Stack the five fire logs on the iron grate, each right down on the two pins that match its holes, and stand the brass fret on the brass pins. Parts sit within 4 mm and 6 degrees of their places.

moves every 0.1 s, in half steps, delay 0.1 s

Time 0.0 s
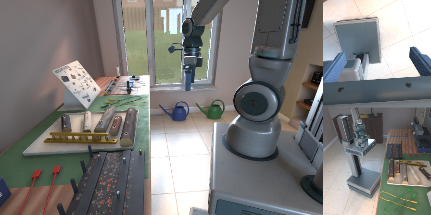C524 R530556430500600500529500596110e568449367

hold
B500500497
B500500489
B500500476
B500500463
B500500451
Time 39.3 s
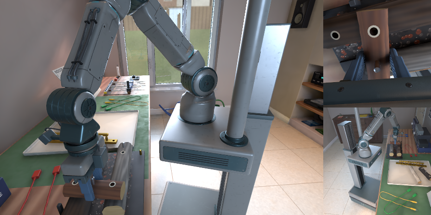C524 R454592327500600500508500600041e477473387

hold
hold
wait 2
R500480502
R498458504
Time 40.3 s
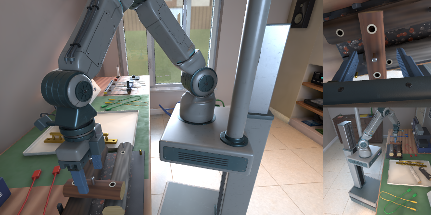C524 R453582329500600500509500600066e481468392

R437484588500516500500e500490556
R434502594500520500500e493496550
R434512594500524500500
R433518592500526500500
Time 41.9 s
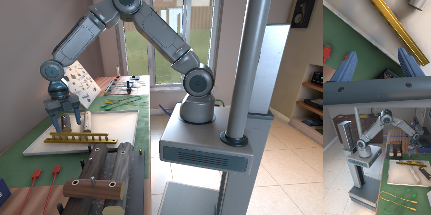C524 R402588401500600499566500575070e468477426

R433518592500526502500
R435520592500526500500
R434518594500526500500
R435520592500524500500
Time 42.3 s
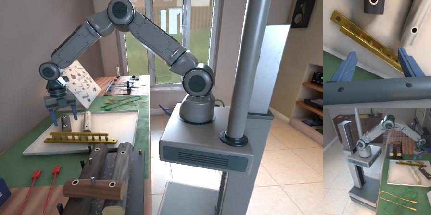C524 R388592419500600500579500562070e462486433

R437518590500518502500
R442518583500514502500
R453514566
R465510547
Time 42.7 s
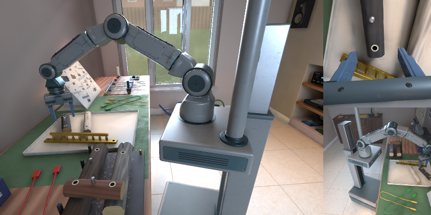C524 R376596437500600499586500551070e455498439

R481504526
hold
hold
hold
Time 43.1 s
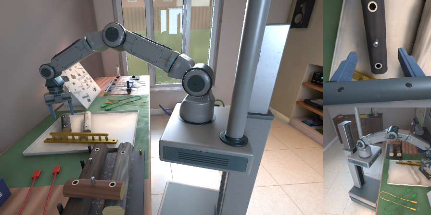C524 R371597444500600500587500550070e452504441

hold
R495512506
R493526511
R493544511
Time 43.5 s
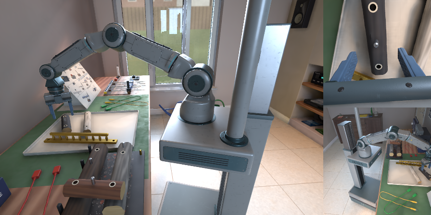C524 R371598444500600500587500550070e452505441

R493548507
R498546502
R498540502
R500534500500502500500
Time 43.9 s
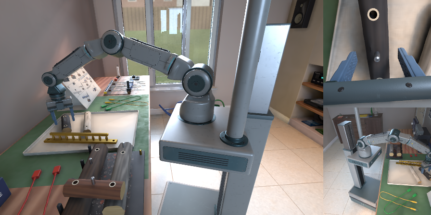C524 R370608445500600500587500550070e450511441

R500528500
R500518500
hold
hold
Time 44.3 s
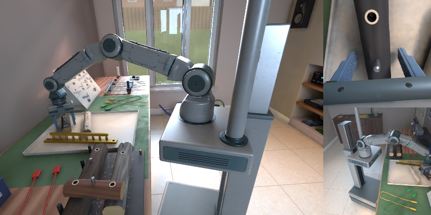C524 R370613445500600500587500549070e449514441

R500498500500500500460
R500498498500500500460
R500500498500500500460e504500504
Re504500504
R502500502
